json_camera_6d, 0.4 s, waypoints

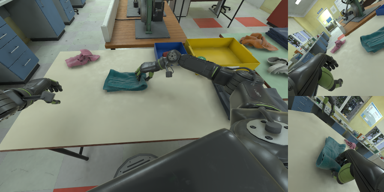R -8 -98 681, -30 54 79, -95 -25 -18, 18, tips 16 35 122, 21 68 125, 4 70 124, -13 69 122, -27 70 110. L -371 -3 484, -5 36 93, 20 92 -34, 40, tips 15 -19 124, 21 -74 126, 4 -74 125, -13 -75 122, -27 -76 109. Base. Head -22 54. Camera 515, 0 -59 -81
{"right": {"position": [-0.008, -0.098, 0.681], "rotation": [-0.101, 0.804, -0.586, -0.950, -0.253, -0.183], "gripper": 0.018, "thumb": [0.016, 0.035, 0.122], "index": [0.021, 0.068, 0.125], "middle": [0.004, 0.070, 0.124], "ring": [-0.013, 0.069, 0.122], "little": [-0.027, 0.070, 0.110]}, "left": {"position": [-0.371, -0.003, 0.484], "rotation": [0.979, -0.167, 0.117, 0.197, 0.918, -0.344], "gripper": 0.040, "thumb": [0.015, -0.019, 0.124], "index": [0.021, -0.074, 0.126], "middle": [0.004, -0.074, 0.125], "ring": [-0.013, -0.075, 0.122], "little": [-0.027, -0.076, 0.109]}, "base": [0.000, 0.000, 0.000], "head": [-0.383, 0.943]}

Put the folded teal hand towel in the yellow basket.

{"right": {"position": [-0.011, -0.098, 0.682], "rotation": [-0.101, 0.806, -0.583, -0.934, -0.278, -0.223], "gripper": 0.017, "thumb": [0.015, 0.035, 0.122], "index": [0.021, 0.065, 0.125], "middle": [0.004, 0.067, 0.124], "ring": [-0.013, 0.063, 0.122], "little": [-0.027, 0.065, 0.110]}, "left": {"position": [-0.371, -0.003, 0.484], "rotation": [0.979, -0.166, 0.118, 0.197, 0.918, -0.345], "gripper": 0.041, "thumb": [0.015, -0.019, 0.124], "index": [0.021, -0.074, 0.126], "middle": [0.004, -0.075, 0.125], "ring": [-0.013, -0.075, 0.122], "little": [-0.027, -0.077, 0.109]}, "base": [0.000, 0.000, 0.000], "head": [-0.380, 0.942]}
